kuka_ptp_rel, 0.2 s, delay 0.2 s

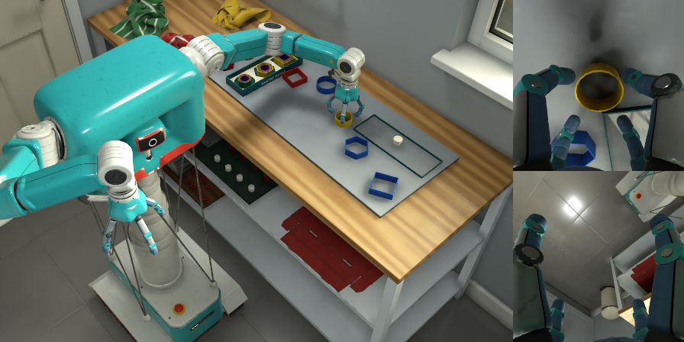R joints 108 66 -70 96 -64 105 148, 431 -241 387, 0 0 -100, 0 100 0, 126, tips 0 -73 123, 72 0 123, 0 72 123, -72 0 123. L joints -15 69 23 91 -109 96 113, 271 663 58, -1 0 -100, -57 82 0, 68, tips 0 41 123, 41 0 123, 0 -41 123, -41 0 123. Torso joints 416. Base. Camera 1206 -560 1459, -50 44 -75, 67 74 -2

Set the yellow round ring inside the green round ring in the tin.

L: PTP_REL {A1 0.05, A2 -0.47, A3 -0.68, A4 -0.22, A5 -0.44, A6 -0.73, A7 -0.11}
L: GRIP(60.0)
L: SET_thumb({thumb_x 0.0, thumb_y -4.7, thumb_z 0.0})
L: SET_index({index_x -5.2, index_y 0.0, index_z -0.1})
L: SET_middle({middle_x 0.0, middle_y 4.8, middle_z -0.1})
L: SET_ring({ring_x 5.3, ring_y 0.0, ring_z 0.0})
